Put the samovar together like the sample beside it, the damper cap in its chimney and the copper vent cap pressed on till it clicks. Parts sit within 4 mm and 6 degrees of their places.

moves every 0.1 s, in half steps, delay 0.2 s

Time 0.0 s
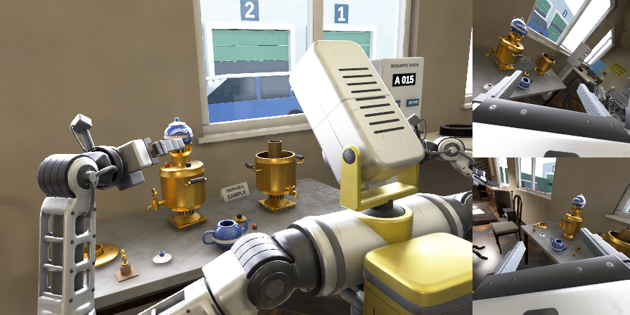C513 R577555459405507529525463590110e679594415 L457536408534508594589464471110e438602340

hold
R500496500 L500496500
R500490500e500490500 L500490500e500490500
R500480500e500480498 L500480500e500480500
R500470500e500468498 L500470500e502470500
R500460500e500460500 L500460500e500460500
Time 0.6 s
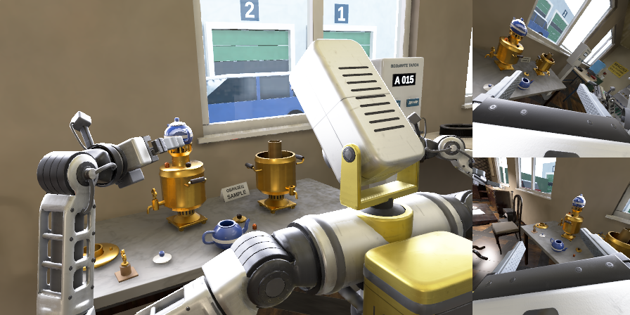C513 R577552459405507529525463590110e679591415 L457534408534508594589464471110e438600340

R500452500e499454504 L500452500e498452500
R500448500e501452506 L500448500e496448499
R500454500e501456504 L500454500e498454500
R500458500e500460500 L500458500e500460500
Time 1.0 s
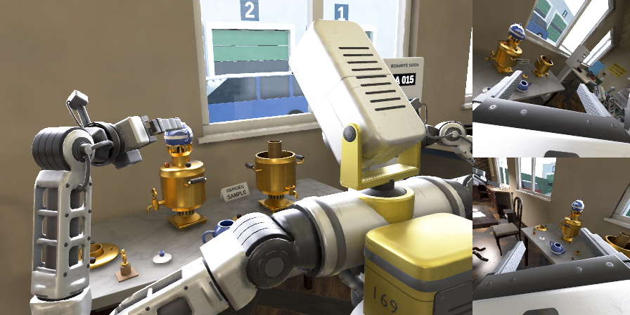C513 R577542459405507529525463590110e680582416 L457524408534508594589464471110e438590340

R500460500e500460498 L500460500e500460500
R500462500e500462498 L500462500e502462500
R500460500e500460498 L500462500e502462500
R500458500e500458500 L500458500e500458500
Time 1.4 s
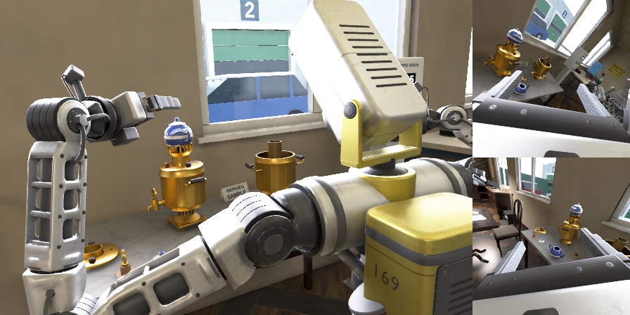C513 R577533459405507529525463590110e680573416 L457515408534508594589464471110e438581340

R500460500e500460500 L500460500e500460500
R500458500e500460500 L500458500e500458500
R500456500e500456500 L500456500e500456500
R500456500e500456500 L500456500e500456500
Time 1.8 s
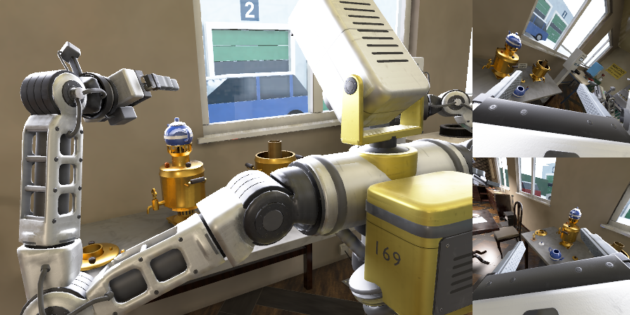C513 R577524459405507529525463590110e680564416 L457506408534508594589464471110e438572340

R500458500e500458500 L500458500e500458500
R500460500e500460500 L500460500e500460500
R500460500e500460500 L500460500e500460500
R500462500e500460498 L500462500e500462500
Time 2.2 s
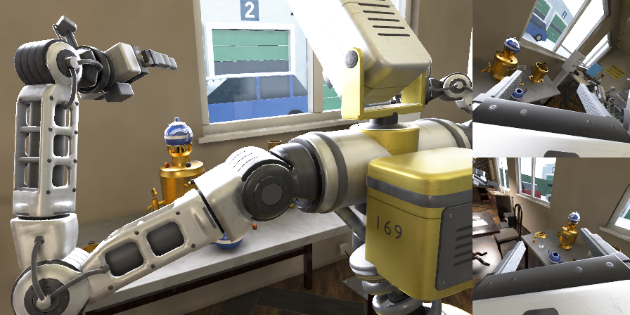C513 R577515459405507529525463590110e680554416 L457496408534508594589464471110e438562340

R500462500e500462500 L500462500e500462500
R500462500e500464500 L500462500e500462500
R500460500e500462500 L500460500e500460500
R500462500e500460498 L500462500e502462500
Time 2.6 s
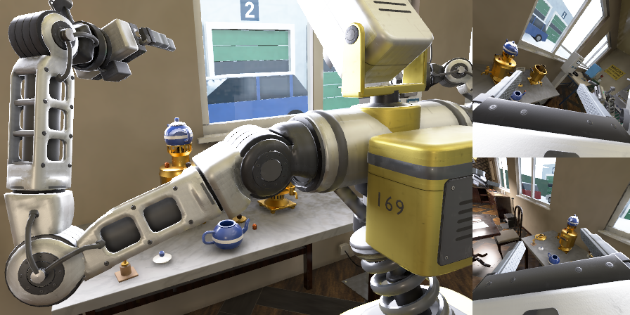C513 R577506459405507529525463590110e680546416 L457488408534508594589464471110e437554340

R500468500e499464496 L500468500e504468501
R500476500e499472494 L500476500e506476501
R500486500e499484496 L500486500
hold
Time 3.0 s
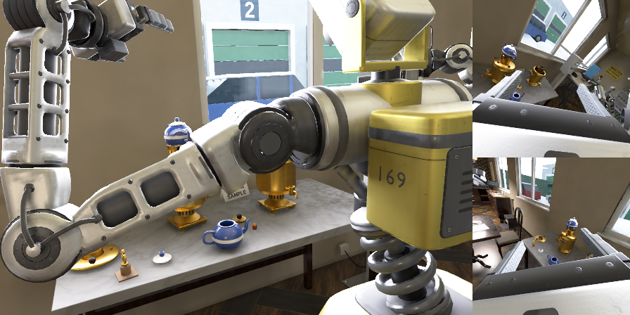C513 R577499459405507529525463590110e679538415 L457481408534508594589464471110e438547340

hold
hold
B504500493
B512500480
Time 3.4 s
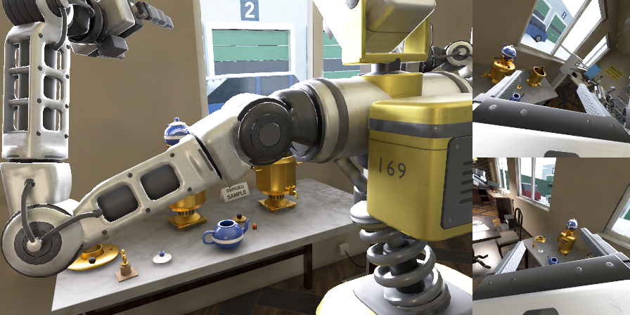C513 R577499459405507529525463590110e679538415 L457480408534508594589464471110e438546340

B522499465
R501502504 B531499452
L501500506 B537498441
B542498434
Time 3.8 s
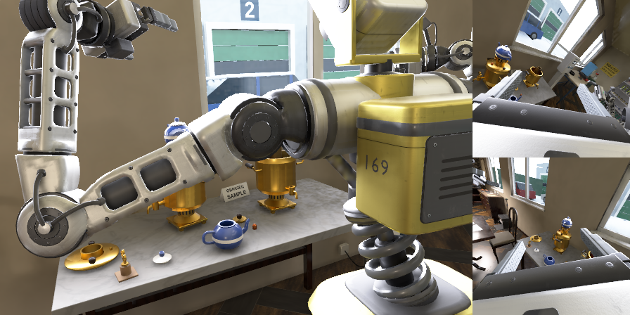C513 R583499465408507538533463587110e681538411 L459480425543507590585464462110e434546360

L502500502 B545497429
B545497428
B544497430
B540497436
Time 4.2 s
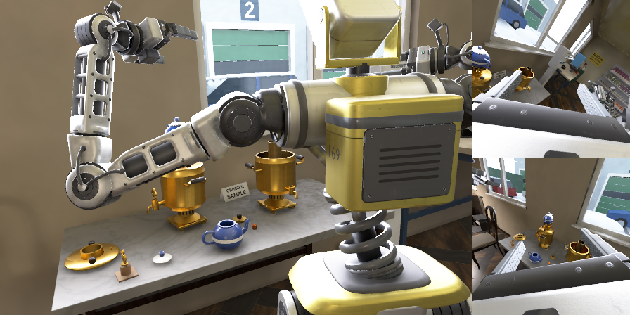C513 R598499477418507557550463578110e683538404 L469480465561508579576464445110e430546405

B535498444
B527499455
B519499469
R498498498 L497498495 B509499485
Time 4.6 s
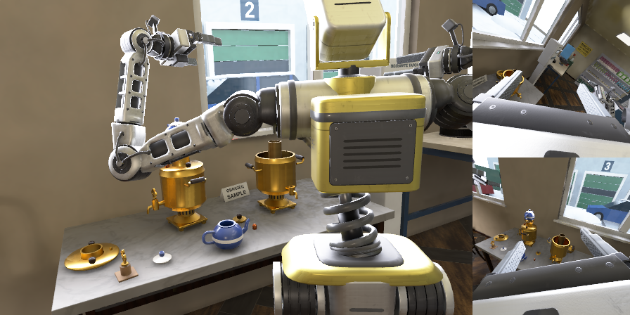C513 R613499485429507570563463568110e683538397 L483480494573508567565464433110e435546442

R498498500 L497498495 B506500501
B514501518
R498500502 B529501535
L500502508 B543502550
